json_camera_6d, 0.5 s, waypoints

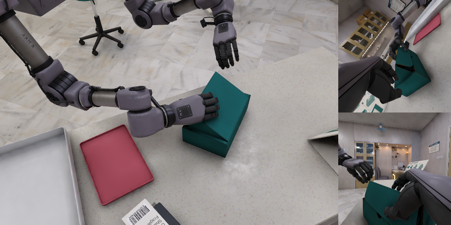R 102 -33 819, 46 -9 88, 84 -27 -47, 53, tips 17 14 124, 23 78 125, 5 84 125, -14 88 121, -36 86 110. L 200 -175 922, 30 89 34, 33 -44 84, 22, tips 15 -28 124, 22 -65 125, 5 -65 125, -12 -66 121, -32 -67 109. Base. Camera 1487, -6 -65 -75
{"right": {"position": [0.102, -0.033, 0.819], "rotation": [-0.279, -0.959, 0.052, 0.842, -0.271, -0.466], "gripper": 0.053, "thumb": [0.017, 0.014, 0.124], "index": [0.023, 0.078, 0.125], "middle": [0.005, 0.084, 0.125], "ring": [-0.014, 0.088, 0.121], "little": [-0.036, 0.086, 0.110]}, "left": {"position": [0.200, -0.175, 0.922], "rotation": [-0.894, 0.135, 0.427, 0.333, -0.435, 0.836], "gripper": 0.022, "thumb": [0.015, -0.028, 0.124], "index": [0.022, -0.065, 0.125], "middle": [0.005, -0.065, 0.125], "ring": [-0.012, -0.066, 0.121], "little": [-0.032, -0.067, 0.109]}, "base": [0.000, 0.000, 0.000]}

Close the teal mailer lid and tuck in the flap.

{"right": {"position": [0.094, -0.029, 0.830], "rotation": [-0.326, -0.938, 0.117, 0.790, -0.339, -0.511], "gripper": 0.045, "thumb": [0.017, 0.018, 0.124], "index": [0.023, 0.076, 0.125], "middle": [0.005, 0.082, 0.124], "ring": [-0.014, 0.086, 0.121], "little": [-0.036, 0.085, 0.109]}, "left": {"position": [0.200, -0.175, 0.923], "rotation": [-0.894, 0.135, 0.427, 0.333, -0.436, 0.836], "gripper": 0.022, "thumb": [0.015, -0.028, 0.124], "index": [0.022, -0.065, 0.125], "middle": [0.005, -0.065, 0.125], "ring": [-0.013, -0.065, 0.121], "little": [-0.033, -0.067, 0.109]}, "base": [0.000, 0.000, 0.000]}
